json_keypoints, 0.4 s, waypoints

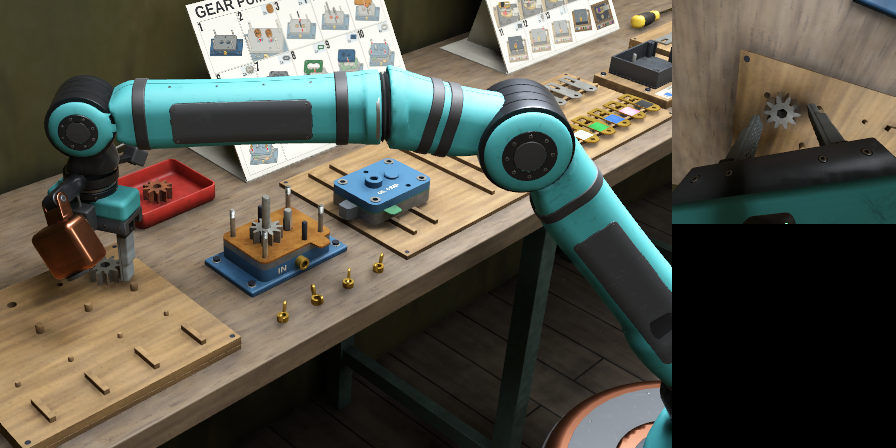R 964 -179 43, 0 0 -100, -85 52 0, 64. Camera 937 950 795, -22 -82 -53, -97 24 3
{"arm": {"points": [964.3, -178.8, 163.4, 999.5, -201.0, 43.3, 928.2, -157.3, 43.4]}}

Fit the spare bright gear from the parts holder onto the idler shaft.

{"arm": {"points": [964.1, -178.8, 163.4, 984.2, -191.7, 43.3, 943.1, -166.5, 43.4]}}
